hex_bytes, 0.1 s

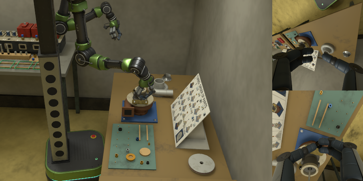R 89 990 1493, -6 100 -3, -90 -6 -43, 3, tips 0 -11 129, 12 10 131, -12 9 131. L -97 861 2049, 24 81 -54, 45 40 80, 21, tips 0 19 129, 12 -18 131, -12 -19 130. Base. Camera 1184, 2 53 85, 100 -4 0

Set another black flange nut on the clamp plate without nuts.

800800800800800800FFF800800800800800800800800800800800800800800800D6080080080080080080080080080080682F80F
